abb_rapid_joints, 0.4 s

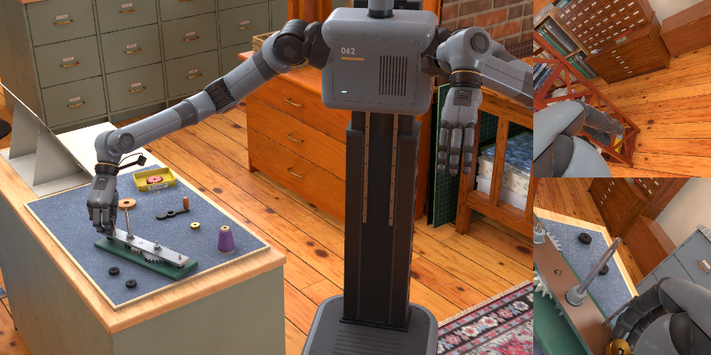R joints -12 49 24 76 73 -56 -40, 411 -668 68, 0 0 -100, 100 4 0, 19, tips 17 30 123, 25 66 124, 6 66 124, -13 40 64. L joints 43 65 -19 129 59 -98 53, 560 216 436, 0 1 -100, -100 1 0, 96, tips 17 13 122, 29 -106 123, 6 -107 125, -18 -107 121. Torso joints 721. Base. Camera 1977 252 1094, -85 -26 -45, -27 96 -3
T_ROB_R: MoveAbsJ [-12.5,49.3,23.9,75.6,73.1,-56.4,-39.7], vmax, fine, tool0;
T_ROB_R: g_MoveTo 19.3;
T_ROB_R: Set_thumb [16.9,30.0,122.9];
T_ROB_R: Set_index [25.3,65.9,123.9];
T_ROB_R: Set_middle [5.6,65.9,123.8];
T_ROB_R: Set_ring [-13.2,40.1,63.6];
T_ROB_L: MoveAbsJ [42.6,64.6,-18.6,128.9,58.6,-97.7,53.4], vmax, fine, tool0;
T_ROB_L: g_MoveTo 96.0;
T_ROB_L: Set_thumb [16.9,12.7,121.9];
T_ROB_L: Set_index [29.1,-106.0,123.5];
T_ROB_L: Set_middle [5.6,-106.9,124.6];
T_ROB_L: Set_ring [-18.0,-107.0,121.0];
Set_torso [720.9];
Set_base [0.0,0.0,0.0];

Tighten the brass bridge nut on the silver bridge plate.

T_ROB_R: MoveAbsJ [-13.1,36.2,25.4,87.1,33.1,-53.6,9.3], vmax, fine, tool0;
T_ROB_R: g_MoveTo 4.3;
T_ROB_R: Set_thumb [17.9,41.1,119.9];
T_ROB_R: Set_index [25.4,61.7,122.8];
T_ROB_R: Set_middle [5.6,62.1,122.5];
T_ROB_R: Set_ring [-13.2,40.3,58.9];
T_ROB_L: MoveAbsJ [42.6,64.6,-18.7,128.9,58.5,-97.7,53.5], vmax, fine, tool0;
